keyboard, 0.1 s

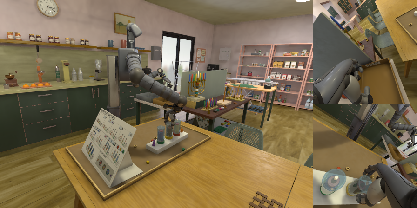R 107 450 1089, 1 100 1, -43 0 91, 58, tips 15 11 124, 24 83 126, 6 83 125, -9 40 64, -22 40 59. L 136 342 1907, 0 100 0, -92 0 38, 28, tips 16 -17 107, 16 -77 108, 6 -44 74, -10 -40 66, -21 -39 59. Base. Camera 1361, 1 27 96, 100 -3 0

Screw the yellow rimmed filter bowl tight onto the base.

R> w1 q12 ring -1 0 1 little 1 -1 1 L> x1
